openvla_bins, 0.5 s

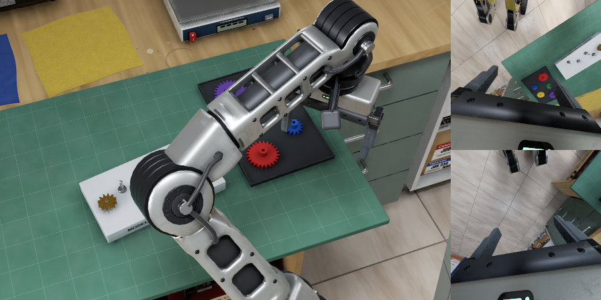R 510 26 995, 0 60 80, -91 -33 25, 110. L 146 -22 1007, 0 60 80, -91 -33 25, 110. Base. Camera 1088, 0 -60 -80

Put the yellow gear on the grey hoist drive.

128 127 128 128 128 128 255 127 128 128 128 128 128 255 161 126 111
